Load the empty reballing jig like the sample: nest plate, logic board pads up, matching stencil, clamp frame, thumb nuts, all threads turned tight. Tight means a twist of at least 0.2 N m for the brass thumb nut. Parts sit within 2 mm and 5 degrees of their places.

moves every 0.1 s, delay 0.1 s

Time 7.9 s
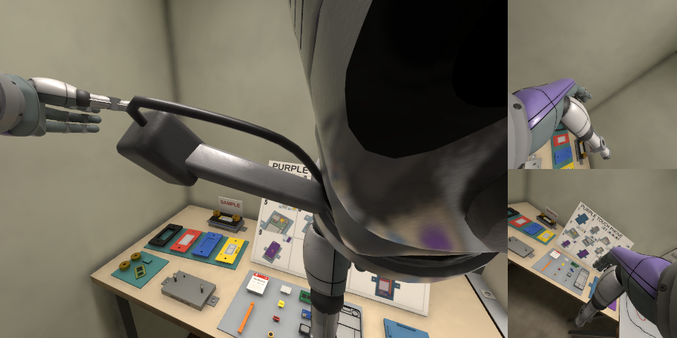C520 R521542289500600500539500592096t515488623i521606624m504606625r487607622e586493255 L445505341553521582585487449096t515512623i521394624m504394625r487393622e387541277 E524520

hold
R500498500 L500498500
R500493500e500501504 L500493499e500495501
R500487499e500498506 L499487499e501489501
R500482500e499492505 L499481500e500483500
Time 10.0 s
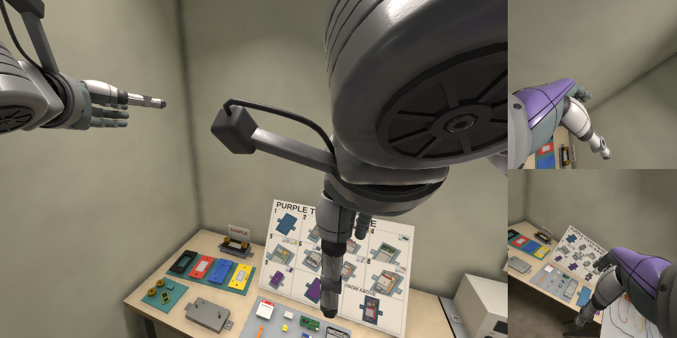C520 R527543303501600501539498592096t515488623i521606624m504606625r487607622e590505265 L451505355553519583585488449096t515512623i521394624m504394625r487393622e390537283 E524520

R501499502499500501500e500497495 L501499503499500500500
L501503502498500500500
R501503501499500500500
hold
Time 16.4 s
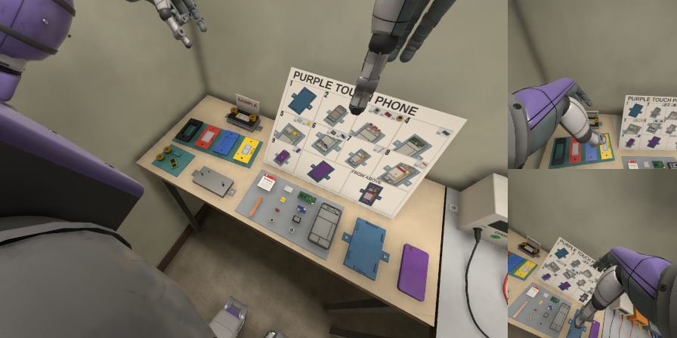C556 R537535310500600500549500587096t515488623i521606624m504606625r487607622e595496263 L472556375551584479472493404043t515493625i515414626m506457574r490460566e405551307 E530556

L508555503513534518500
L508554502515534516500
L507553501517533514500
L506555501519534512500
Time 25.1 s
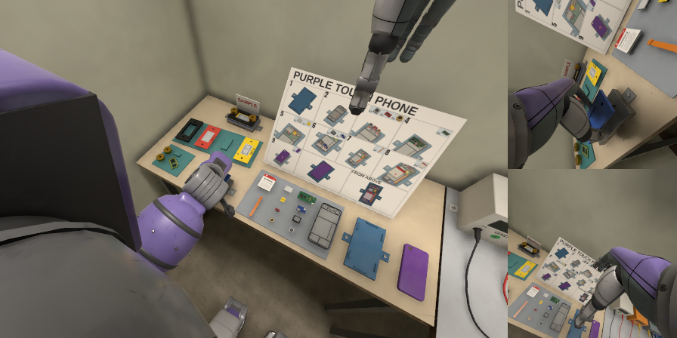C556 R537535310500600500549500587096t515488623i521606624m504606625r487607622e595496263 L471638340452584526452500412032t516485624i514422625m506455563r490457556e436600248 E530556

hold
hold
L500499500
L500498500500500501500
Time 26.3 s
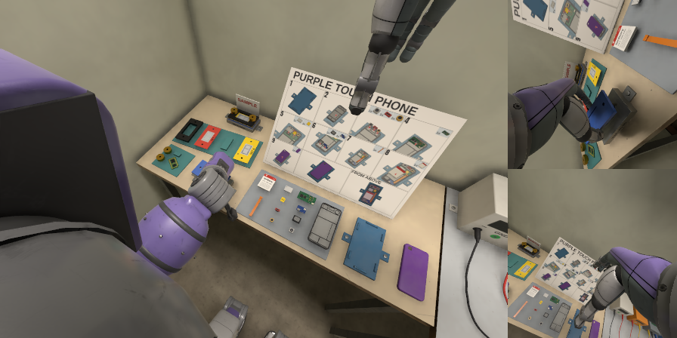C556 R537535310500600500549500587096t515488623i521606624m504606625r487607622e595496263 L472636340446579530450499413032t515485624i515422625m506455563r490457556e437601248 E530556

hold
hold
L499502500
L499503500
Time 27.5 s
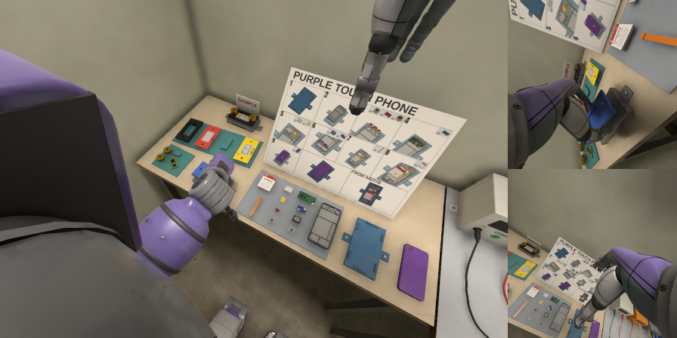C556 R537535310500600500549500587096t515488623i521606624m504606625r487607622e595496263 L472638340446579530450499413032t515485624i515422625m506455563r490457556e437601248 E530556

L500497500499500498500
L499496500498499496500
L499497500497499496500
L499497501498499496500
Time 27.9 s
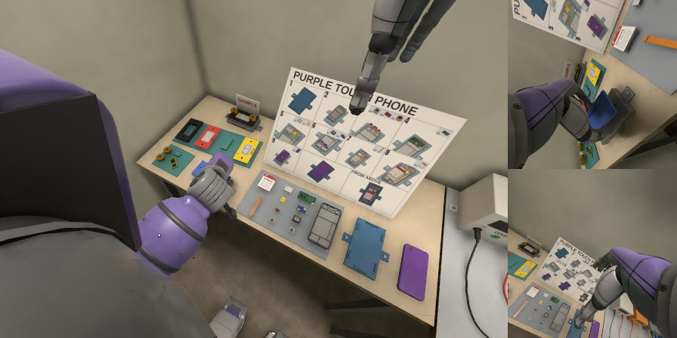C556 R537535310500600500549500587096t515488623i521606624m504606625r487607622e595496263 L471637340449581528451499413032t515485624i515422625m506455563r490457556e437601249 E530556

L499498501499499497500
hold
hold
hold
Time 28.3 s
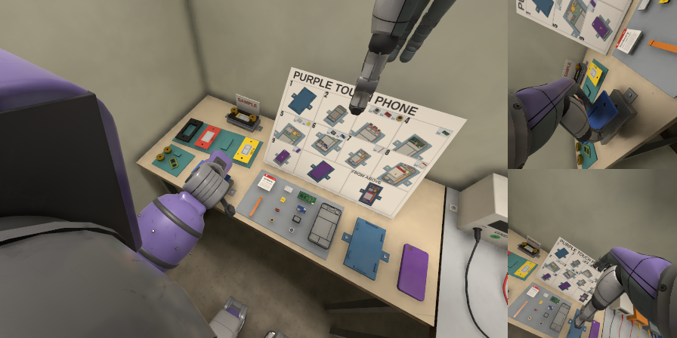C556 R537535310500600500549500587096t515488623i521606624m504606625r487607622e595496263 L471636340451583526452500412032t515485625i515422625m506455563r490457556e436601249 E530556

hold
L500501500
L500503500
L500504500
L500503500
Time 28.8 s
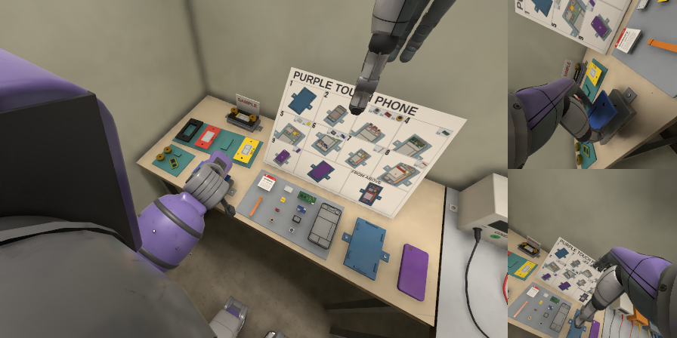C556 R537535310500600500549500587096t515488623i521606624m504606625r487607622e595496263 L471637340451583526452499412032t515485625i515422625m506455563r490457556e436601249 E530556

L500502500
hold
hold
hold
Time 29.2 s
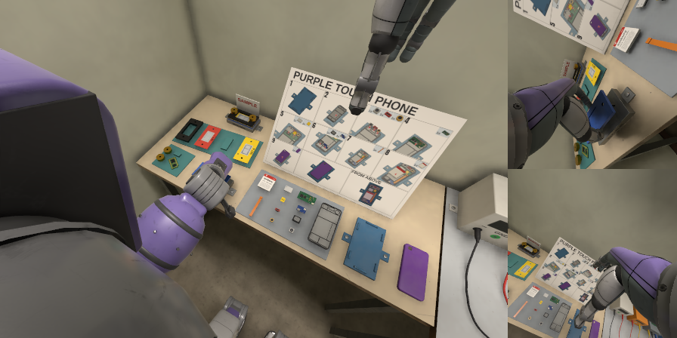C556 R537535310500600500549500587096t515488623i521606624m504606625r487607622e595496263 L471638340451583526452500412032t514485624i515422625m506455563r490457556e436601248 E530556

L500503500
L500507499
L500509499
L500508500
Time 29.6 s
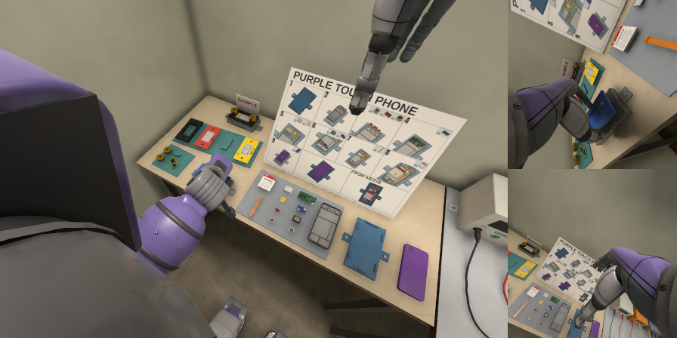C556 R537535310500600500549500587096t515488623i521606624m504606625r487607622e595496263 L471640340451583526452499412032t514485624i515422625m506455563r490457556e437601248 E530556

L500506500
L500505500t501485498
hold
hold
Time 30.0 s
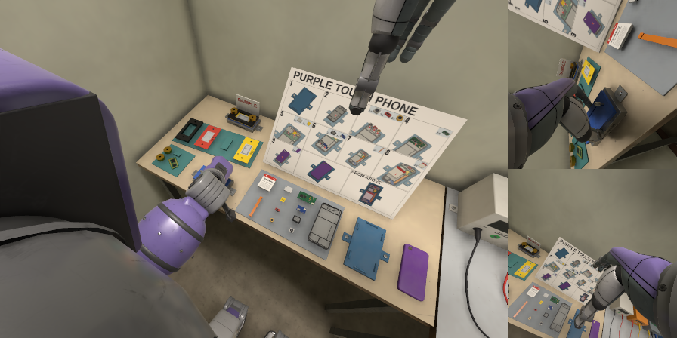C556 R537535310500600500549500587096t515488623i521606624m504606625r487607622e595496263 L471643340451583526452499412032t515485624i515422625m506455563r490457556e437601248 E530556

hold
Lt500492499i501508499
Lt499500500i500501500
L500500500t500501500i500499500
Lt500501500i500498500
Lt500502500i500498500
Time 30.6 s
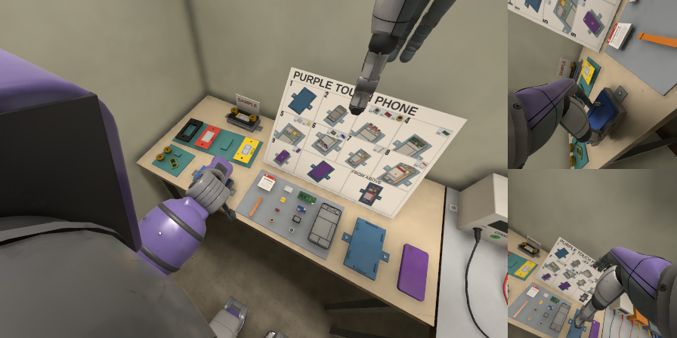C556 R537535310500600500549500587096t515488623i521606624m504606625r487607622e595496263 L471643340451583526452500412034t514487625i515420626m506455563r490457556e437601248 E530556

Lt500503500i500497500
Lt500506500i500495500m500501504r500502504
Lt500504500m500502507r500501505
Lm500502508r500501506
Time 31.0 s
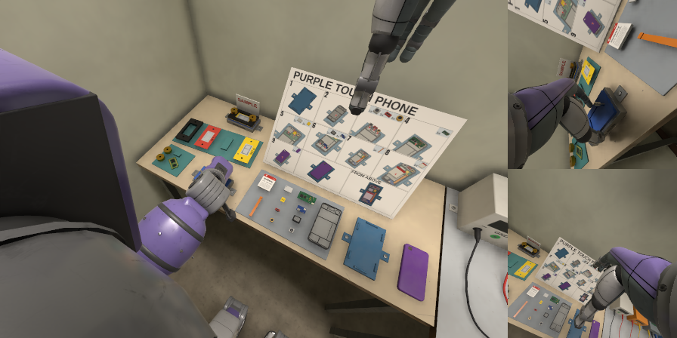C556 R537535310500600500549500587096t515488623i521606624m504606625r487607622e595496263 L471643340451583526452500412040t514491625i514416626m506456565r490458558e437601248 E530556

Lm500500506r500501506
L500498500m500499504
L500494500m500499503r500501503
L500488500
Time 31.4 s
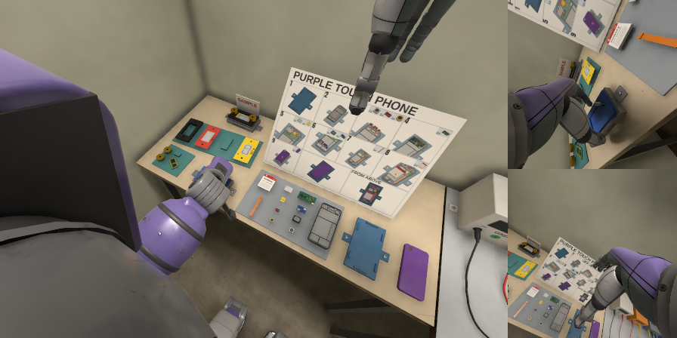C556 R537535310500600500549500587096t515488623i521606624m504606625r487607622e595496263 L471642340451583526452500412042t514493625i514414625m506457572r490459564e437601248 E530556

L500481500r500500501
L500480500
L500482500
L500488500
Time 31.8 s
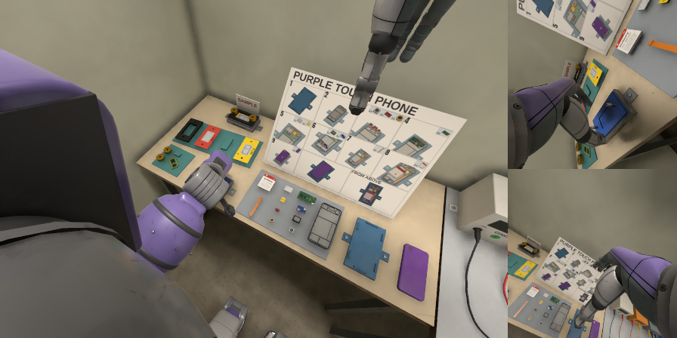C556 R537535310500600500549500587096t515488623i521606624m504606625r487607622e595496263 L471634340451583526452500412042t514493625i514414625m506456574r490460566e436601249 E530556

hold
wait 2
Li501499500
Lt500504500i500494500
Lt500511500i500487500
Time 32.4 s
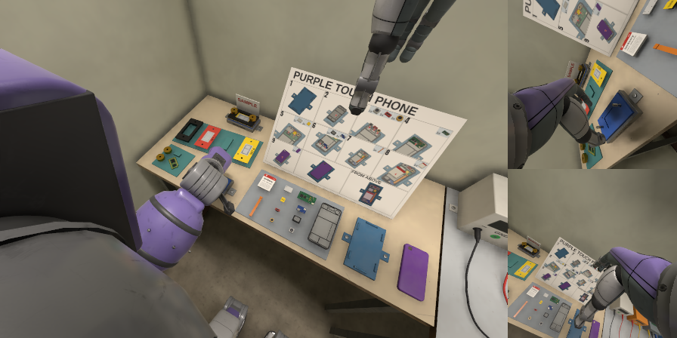C556 R537535310500600500549500587096t515488623i521606624m504606625r487607622e595496263 L471632340451583526452500412042t514493625i515414625m506456574r490460566e436601249 E530556

Lt501517499i500483499
Lt501515498i501487498
hold
Lt500504499
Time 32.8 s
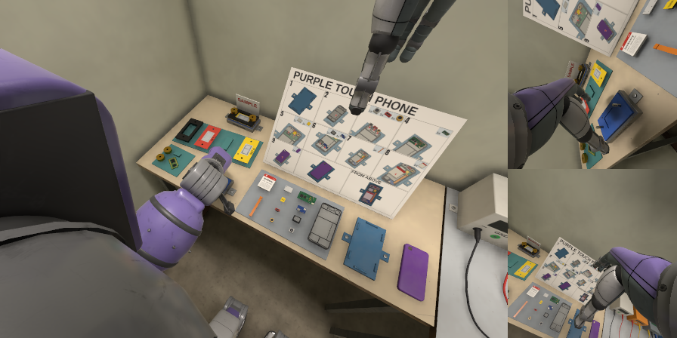C556 R537535310500600500549500587096t515488623i521606624m504606625r487607622e595496263 L471632340451583526452500412069t515510623i515396624m506456574r490460566e436601249 E530556

Li500499500
hold
Lt500493502i500506502
L497499501499501498500t500487502i500512502
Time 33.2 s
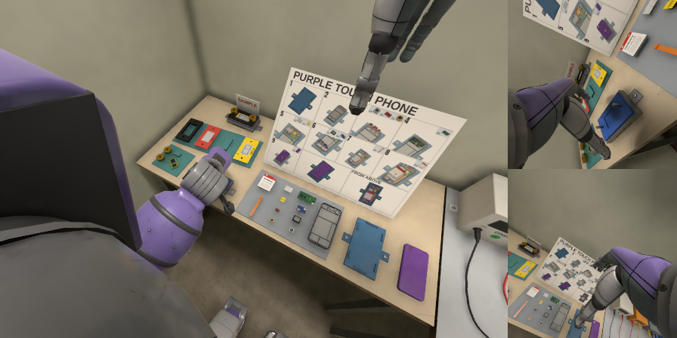C556 R537535310500600500549500587096t515488623i521606624m504606625r487607622e595496263 L471632340451583526452500412070t515511623i516396624m506456574r490460566e436601249 E530556

L493497503499503497500t500485500i499512501
L488496506498505496500t500488497i500509500
L485496508496507495500t500491492i500504498
L481495510495508493500t500489485i500506490
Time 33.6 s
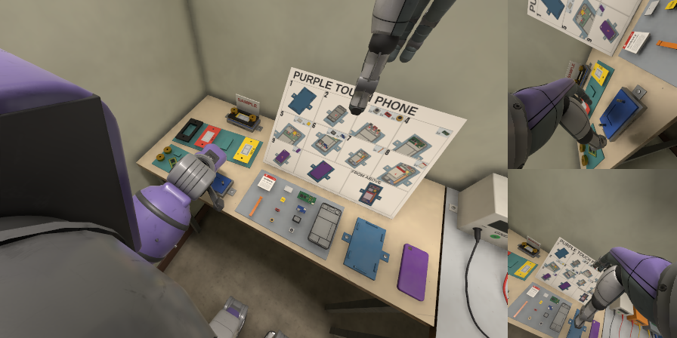C556 R537535310500600500549500587096t515488623i521606624m504606625r487607622e595496263 L467631342458587526446499416045t515494621i515410626m506456574r490460566e428598252 E530556

L476496512494510492500t501490485i500510484
L473499513493512491500t501490490i501510484
L471502515492513489500t500496495i501510490
L470505516490513489500t500497498i500503496
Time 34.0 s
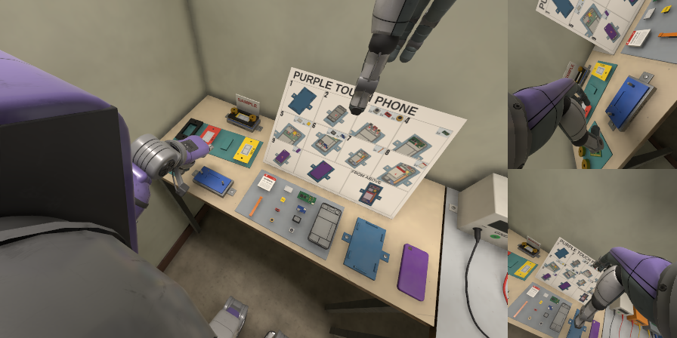C556 R537535310500600500549500587096t515488623i521606624m504606625r487607622e595496263 L456631348475594523432500427027t516481607i516423608m506456574r490460566e409586259 E530556

L470508516490513490500t500497499i500503499
L472512515490512491500t500499500
L474514514490511492500t500494499i501507498m500500498r500500499
L477514513491510493500t500499500i500502500m500500501r500500501
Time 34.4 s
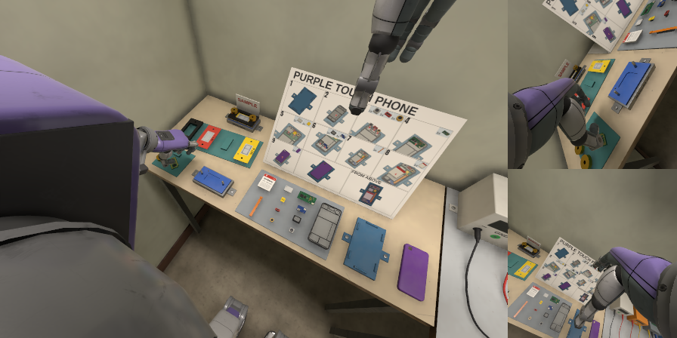C556 R537535310500600500549500587096t515488623i521606624m504606625r487607622e595496263 L445635354489599513420499440023t516480606i516426607m506456574r490460566e398572269 E530556

L480515512493509494500t501496500i501505499m500500499r500500499
L484513509494508496500t500503501i499498501m500500501r500500501
L488511506495506497500t501501501i500499501
L492509505496504498500t500502500
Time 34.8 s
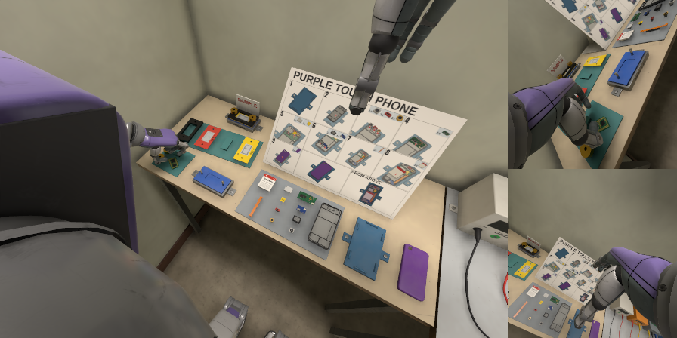C556 R537535310500600500549500587096t515488623i521606624m504606625r487607622e595496263 L437641358498600503413500450020t516478606i517429607m506456574r490460566e398569279 E530556

L495507503497503499500
L497503502
hold
hold
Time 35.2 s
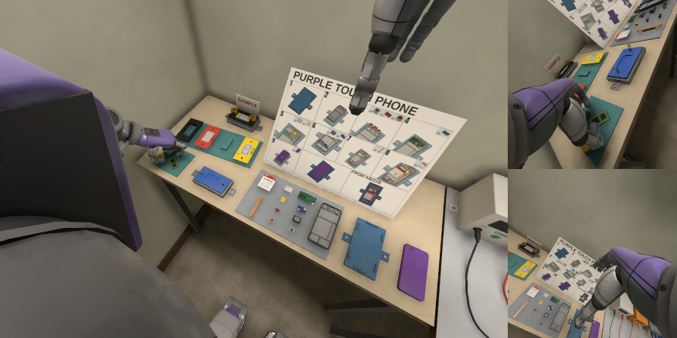C556 R537535310500600500549500587096t515488623i521606624m504606625r487607622e595496263 L435643359500600500411500453021t517479606i517428608m506456574r490460566e401571283 E530556

L500507499
L500513499
L500513499
L500510500
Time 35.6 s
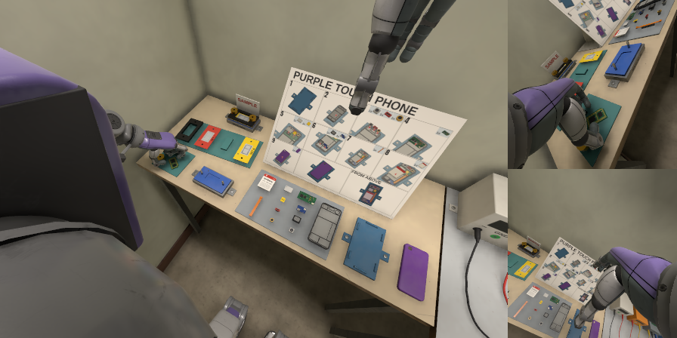C556 R537535310500600500549500587096t515488623i521606624m504606625r487607622e595496263 L435647359500600500412500453021t517479606i517428608m506456574r490460566e402572283 E530556

L500507500
L500505500
L500503500
hold
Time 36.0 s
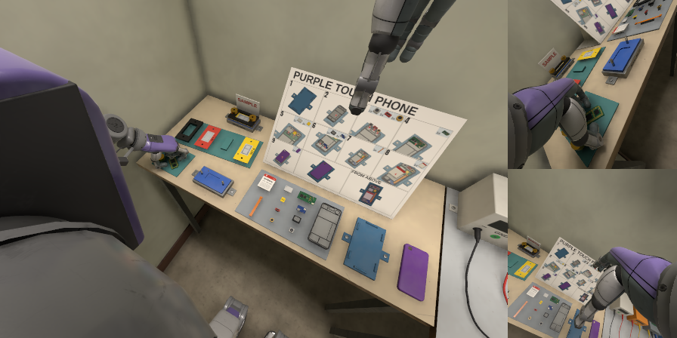C556 R537535310500600500549500587096t515488623i521606624m504606625r487607622e595496263 L435650359500600500412500453021t517479606i517428608m506456574r490460566e404574283 E530556

hold
Lt500495500i500505500
hold
Li501505500
Lt501498500i501505500
Lt501498500i501505500
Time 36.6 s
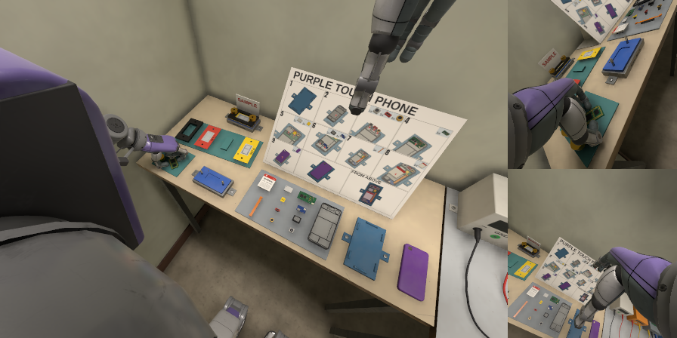C556 R537535310500600500549500587096t515488623i521606624m504606625r487607622e595496263 L435650359500600500412500453014t517474606i518434608m506456574r490460566e404574283 E530556

Li500505500
Lt500501500i500501500
Lt500499499i500502498m500500499r500500499
Lt500497499i501503498m500500497r500500497
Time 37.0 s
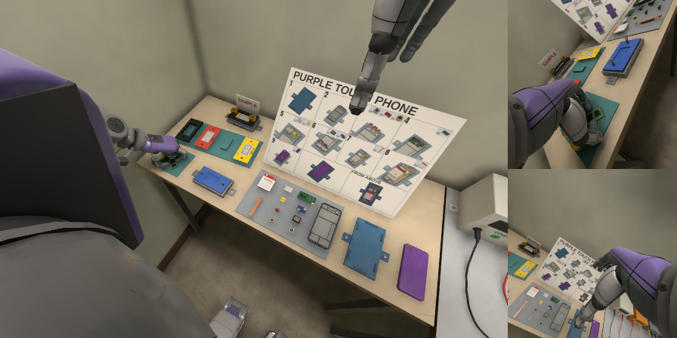C556 R537535310500600500549500587096t515488623i521606624m504606625r487607622e595496263 L435650359500600500412500453012t517474606i518437608m506456574r490460566e404574283 E530556

hold
Lt500496499i501505499m500500497r500500497
Lm500500497r500500497
Lm500500497
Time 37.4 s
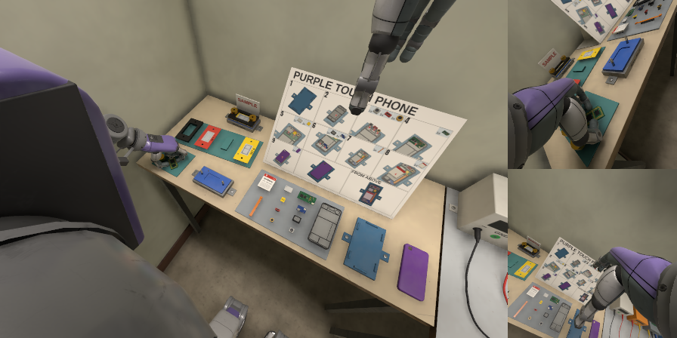C556 R537535310500600500549500587096t515488623i521606624m504606625r487607622e595496263 L435650359500600500412500453011t518472607i518436608m506456571r490460563e404574283 E530556

Lm500500497r500500497
hold
L500500500m500500497r500499497
L500498500
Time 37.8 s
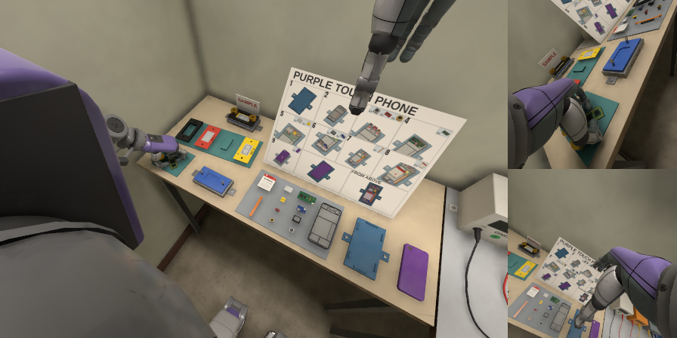C556 R537535310500600500549500587096t515488623i521606624m504606625r487607622e595496263 L435649359500600500412500453011t518472607i518436609m506456567r490459559e404574283 E530556

L500494500
L500490500
L500487500
L500485500
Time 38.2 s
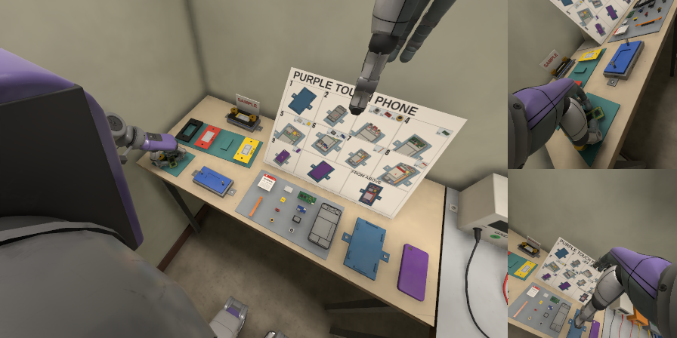C556 R537535310500600500549500587096t515488623i521606624m504606625r487607622e595496263 L435647359500600500412500453011t518472607i518436609m506456565r490459558e402573283 E530556

L500488500
L500494500500501499500
hold
hold
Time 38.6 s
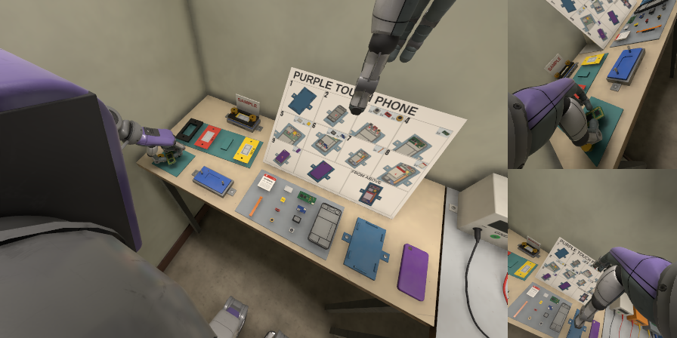C556 R537535310500600500549500587096t515488623i521606624m504606625r487607622e595496263 L435642359500600500411501454011t518472607i518436609m506456565r490459558e400570282 E530556

L503492499500498500500
L508484496500496500500
L518485490499491500500
L529491485499486500500
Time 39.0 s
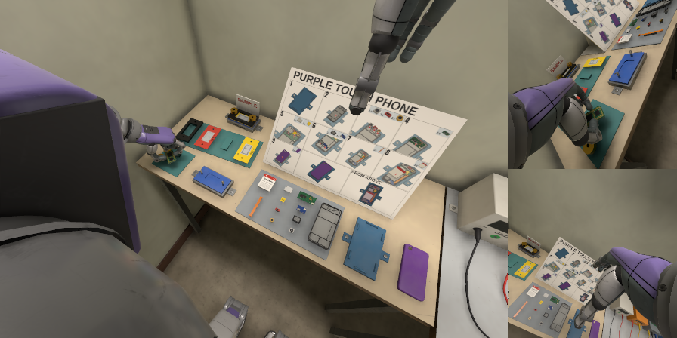C556 R537535310500600500549500587096t515488623i521606624m504606625r487607622e595496263 L437639358501600500413501452011t518472607i518436609m506456565r490459558e399569281 E530556

L540496479499481500500
L547499476499478499500e503513480
L547500475499478498500e516532475
L546501477499478498500
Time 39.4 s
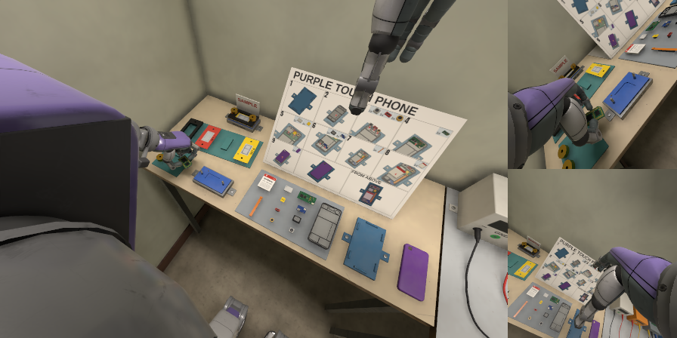C556 R537535310500600500549500587096t515488623i521606624m504606625r487607622e595496263 L453637350500600499428499431011t518472607i518436609m506456565r490459558e397569274 E530556

L537506482500481499500
L527512488500486499500
L515517493500492499500
L504516498
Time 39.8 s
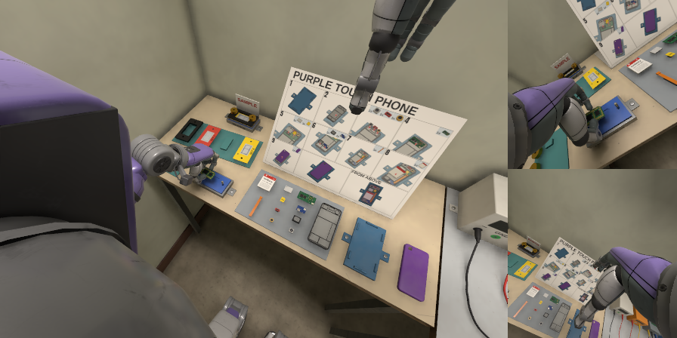C556 R537535310500600500549500587096t515488623i521606624m504606625r487607622e595496263 L469639341503600498450500413011t518472607i518436609m506456565r490459558e409585263 E530556

L500511499
hold
L500500500
hold
